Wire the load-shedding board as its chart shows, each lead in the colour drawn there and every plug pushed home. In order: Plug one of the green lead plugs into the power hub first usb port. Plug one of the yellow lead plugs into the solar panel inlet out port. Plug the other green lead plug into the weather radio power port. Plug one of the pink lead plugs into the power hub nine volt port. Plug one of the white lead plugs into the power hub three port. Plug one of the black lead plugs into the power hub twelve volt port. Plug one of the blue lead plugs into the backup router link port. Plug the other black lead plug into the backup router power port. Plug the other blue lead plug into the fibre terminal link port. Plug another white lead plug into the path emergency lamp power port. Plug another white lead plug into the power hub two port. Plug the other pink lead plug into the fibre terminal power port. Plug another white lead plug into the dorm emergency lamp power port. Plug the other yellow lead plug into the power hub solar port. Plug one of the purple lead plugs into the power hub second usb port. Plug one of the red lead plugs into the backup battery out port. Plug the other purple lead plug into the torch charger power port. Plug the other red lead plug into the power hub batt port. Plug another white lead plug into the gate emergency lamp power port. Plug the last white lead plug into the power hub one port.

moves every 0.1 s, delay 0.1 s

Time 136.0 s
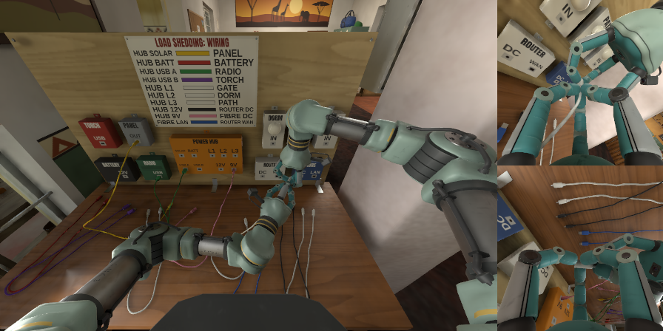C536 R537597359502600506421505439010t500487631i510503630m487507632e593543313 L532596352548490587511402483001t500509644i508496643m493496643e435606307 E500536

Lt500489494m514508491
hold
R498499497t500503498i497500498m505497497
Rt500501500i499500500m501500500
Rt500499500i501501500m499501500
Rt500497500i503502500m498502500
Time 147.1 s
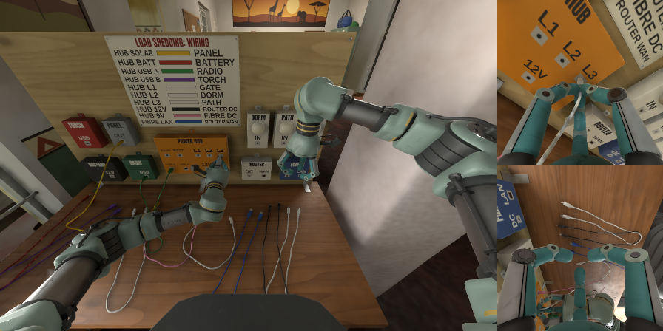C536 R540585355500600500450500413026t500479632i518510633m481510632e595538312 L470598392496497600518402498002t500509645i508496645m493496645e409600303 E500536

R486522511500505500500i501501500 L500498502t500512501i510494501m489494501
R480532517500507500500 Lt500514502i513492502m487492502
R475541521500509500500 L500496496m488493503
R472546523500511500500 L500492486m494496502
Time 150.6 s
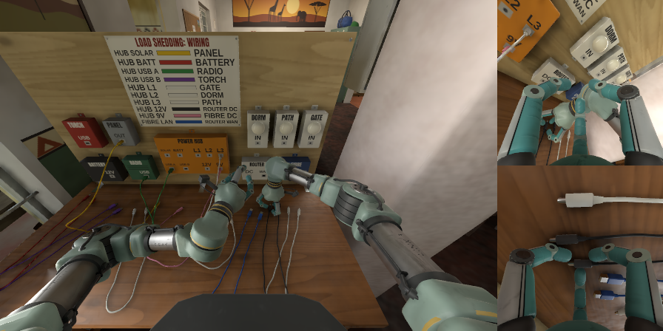C536 R526652374499600500432499426029t500477632i520511632m481511632e569581318 L495587357530500595516401495032t500524647i521488646m479488647e410602301 E500536

hold
Rt500504501i497498501m503498501
Rt500505501i496498501
Rm504498501
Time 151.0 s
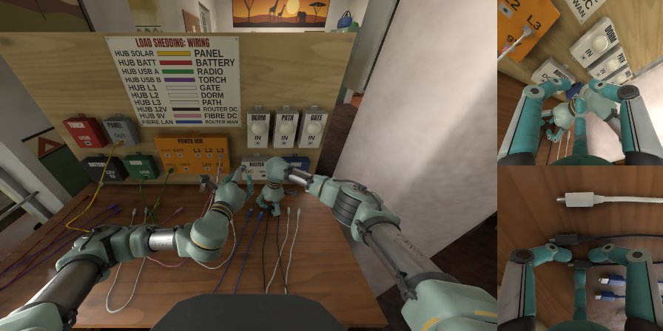C536 R526652374499600500432499426026t500479632i518510632m482511632e568581318 L495587357530500595516401495032t500524647i521488646m479488647e410602302 E500536

Rt500504500i496498500m504497500
Rt500503500i496498500m504497500
Rt500503500i496498500m504497500
Rt500503500i500500501m500500501
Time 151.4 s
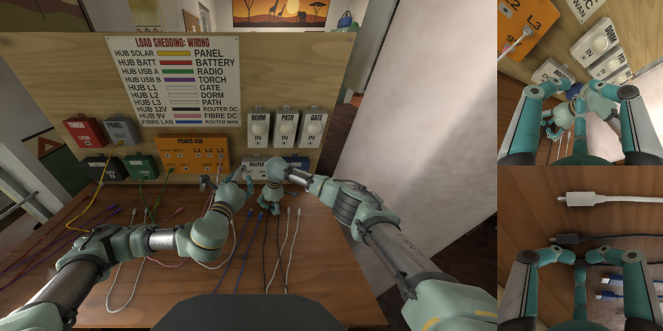C536 R526652374499600500432500426016t500484632i514508632m486508632e568581318 L495587357530500595516401495032t500524647i521488646m479488647e410602302 E500536

Rt500499500
Rt500501499i497498498m504498498
Rt500503497i493496495m507496495
Rt500506496i491495494m509495494
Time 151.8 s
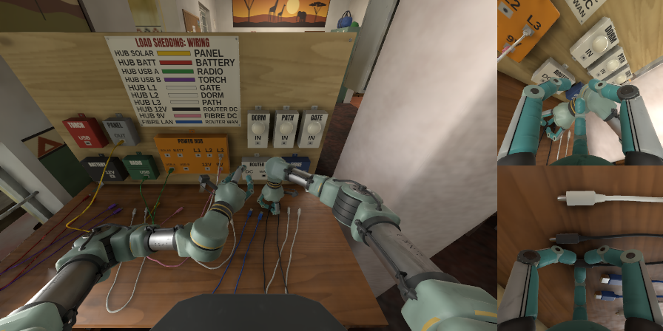C536 R526652374499600500432499426015t500485632i513507632m486508632e568582318 L495587357530500595516401495032t500524647i521488646m479488647e410602302 E500536

Rt500505497i492497496
Ri495500498
hold
hold
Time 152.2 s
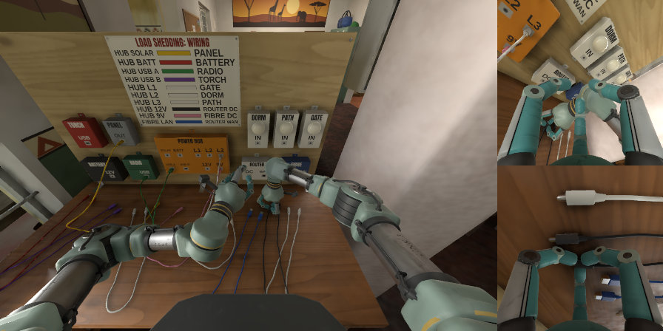C536 R526652374499600500432499426011t500486631i511504630m487507631e568582318 L495587357530500595516401495032t500524647i521488646m479488647e410602302 E500536

R501494498
R501487497
R501476494
R501465490500501500500i495501498m508494495 L502499498
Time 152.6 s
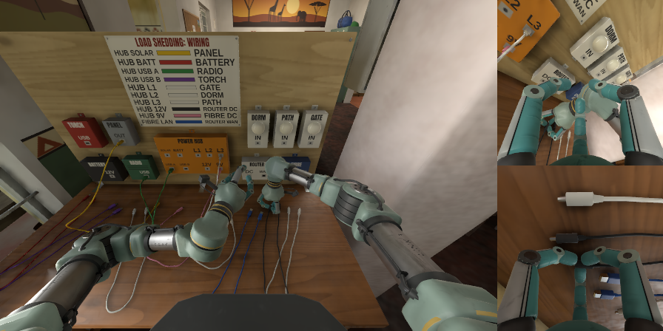C536 R526649373499600500432500427011t500487631i511504630m487508631e570580318 L495587357530500595516401495032t500524647i521488646m479488647e410602301 E500536

R501453484500502500500 L509498494500502501500
R501444481500503500500 L518497488500503501500
R504437479500503500500 L530495481500504500500
R507435478500504500500 L539495476500505500500
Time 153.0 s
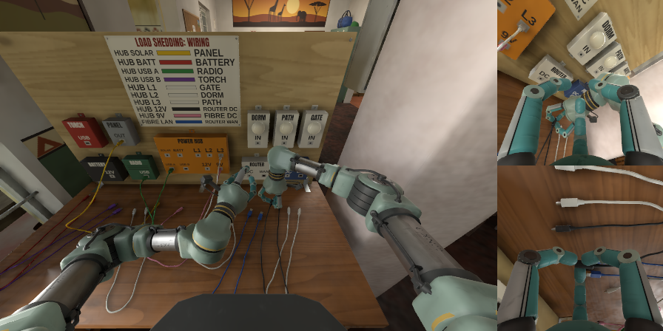C536 R527632368499600501430500428011t500487631i511505630m487507632e578570319 L500586354533500595516402494032t500524647i521488646m479488647e414603303 E500536

R513434479500505500500 L547495472500507500500
R517435480500505500500i495501498m508493494 L551497471500507501500
R520438482500506500500 L550503475500506500500e544509506
R520443484500506500500 L544511481500505500500
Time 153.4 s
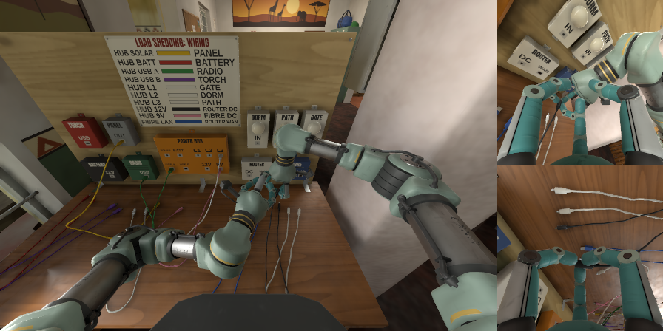C536 R531610362499600502426501433011t500487631i511505630m487507632e587555317 L517586345540500592516402493032t500524647i521488646m479488647e429608305 E500536

R518454488500505499500 L533515489500503500500
R513465491 L522517495
R507479494500502500500 L511511498
L504505500
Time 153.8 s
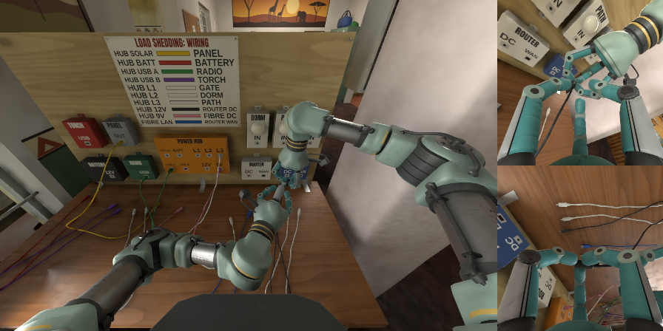C536 R537597359500600502423501436011t500487631i511505630m487507632e592545314 L526591343542500591516402493032t500524647i521488646m479488647e436610304 E500536

Ri495502498m509493493 L501501499
hold
hold
hold
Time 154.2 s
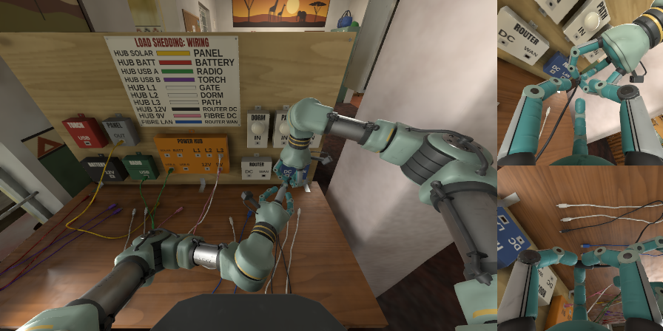C536 R537597358499600502423501437011t500487630i510505630m487507632e592545314 L527592343542500591516402493032t500524647i521488646m479488647e437611304 E500536

hold
hold
R498499499 L498498499
hold
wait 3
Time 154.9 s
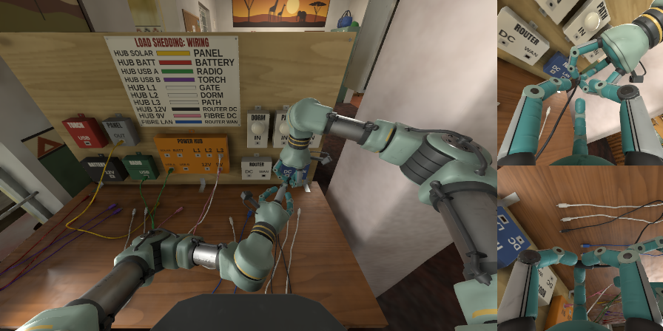C536 R537597359499600502423501437011t500487630i510505630m487507632e592545314 L527592343542500591516402493032t500524647i521488646m479488647e436611304 E500536

Rt500503499i496502499 L502503504501503499500t500495500i496502500m505503500
L505507511503506499500
L508509516503507498500t500495500i496502500
Rm510493492 L509507518503507498500t500499500m501501500
L509504516t500495498i494503498m506503497
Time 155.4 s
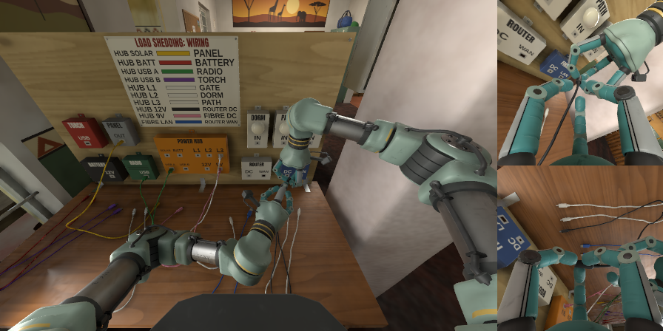C536 R537597359499600502423501437011t500487631i510506631m487507632e592545314 L529594347547497588514402489022t500519647i517490646m483491647e433606307 E500536

L507501513t500499500i498502500m502501500
L505499508t500495498i494504497m507504497
Lt500490496i489507494m512507494
Lt500501501i501499501m499499501
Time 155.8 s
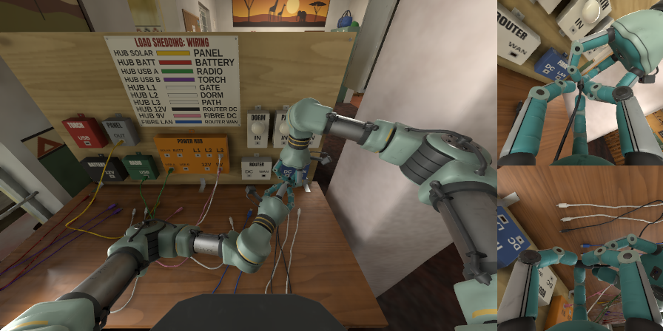C536 R537597358499600502423501437011t500487631i510506631m487507631e592545314 L531595351550496587513402488016t500516646i514492646m487493646e433604308 E500536

Lt500501502i502499503m499499503
Lt500503502i503498503m497498502
Lt500493497i492504496m508505496
Lt500486493i483510490m517510489
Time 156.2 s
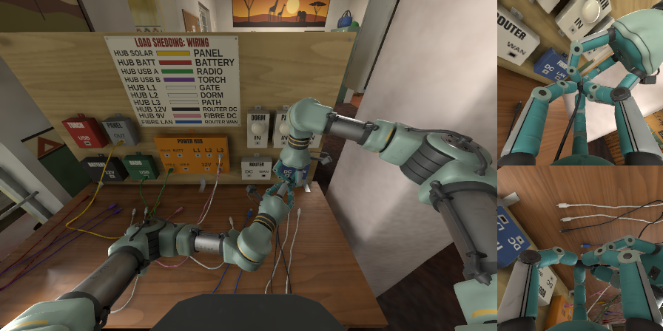C536 R537597358499600502423501437011t500487631i510506631m487507631e592545314 L532595351550496587513402488012t500514646i512493646m489493646e433604308 E500536

Lt500501500i500500501m500500501
Lt500497499i495503498m505503498
Lt500491496i488507493m512507493
Ri496503499 Lt500487493i484509489m516509489
Lm516509489
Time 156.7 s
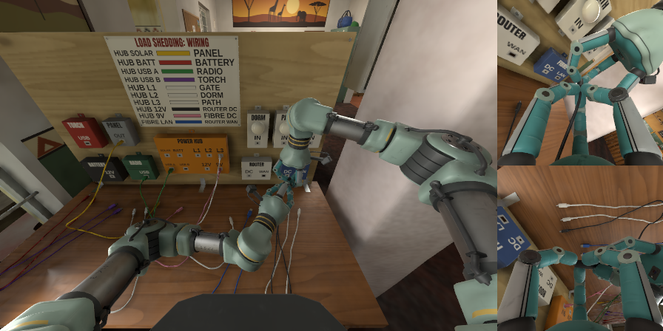C536 R537597358499600502423501437011t500487631i510506631m487507631e592545314 L532595351550496587513402488001t500509644i508496644m493496644e433604308 E500536

L500499501
L502498503t500488494
L502498503
L501498502
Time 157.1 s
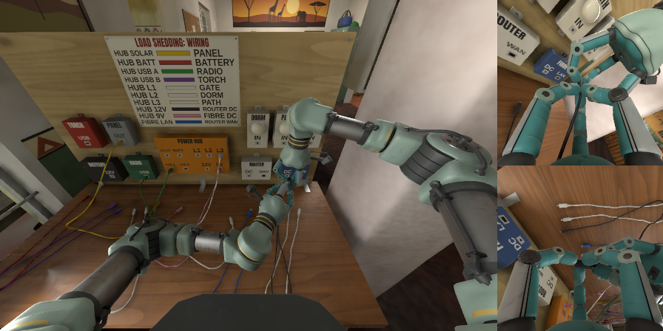C536 R537597359500600502423501437011t500486631i510506631m486506631e592545314 L532595352550496587513402488001t500509644i507496644m493496644e433604308 E500536

hold
hold
Rt500502499i498501500m506497496
Rt500501500i500499500m501500500
Rt500499500i501501500m499501500
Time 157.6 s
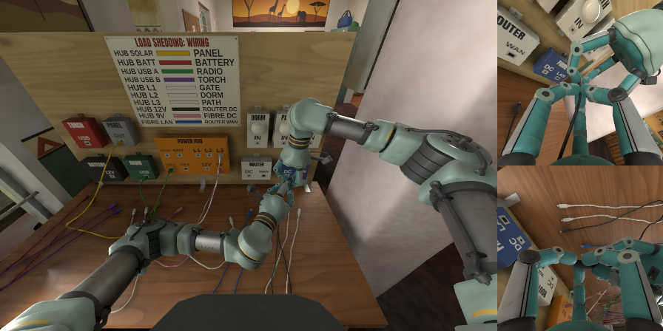C536 R537597359500600502423501437012t500485632i510505631m486506632e592545314 L532595352550496587513402488001t500509644i507496644m493496644e433604308 E500536

Rt500497500i503502500m498501500
Rt500496499i504503500m497502499
Ri504503500
Rt500498500i504503500m498502500 Li484509489
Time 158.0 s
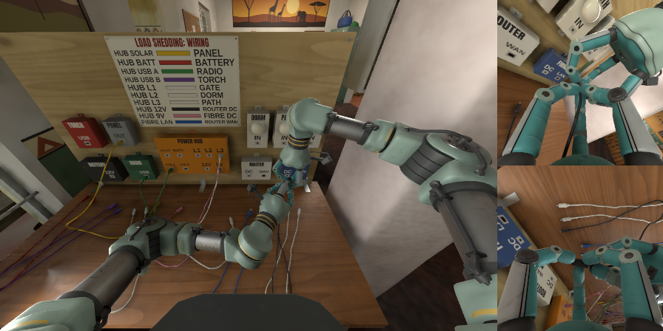C536 R537597358499600502423501437017t500482632i513507631m484507632e592545314 L532595353550496587513402488001t500509644i507496644m493496644e434604308 E500536

Rt500498501i503503501m499502501
Ri503502501
Rm500502501
hold
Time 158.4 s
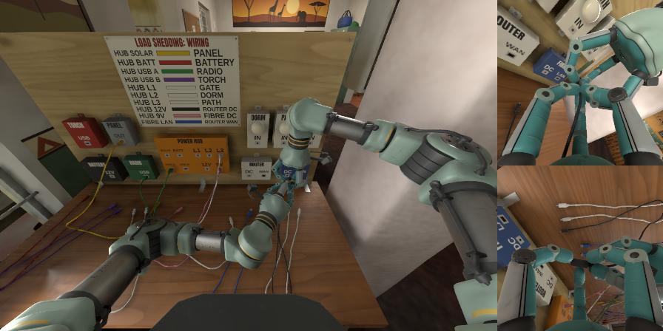C536 R537597358499600502423501437025t500479632i517510632m482510632e592545314 L532595353550496587513402488001t500509644i507496644m493496644e434604308 E500536

hold
R503495503
R507490506
R509479507
R509471504500498500500i501500501
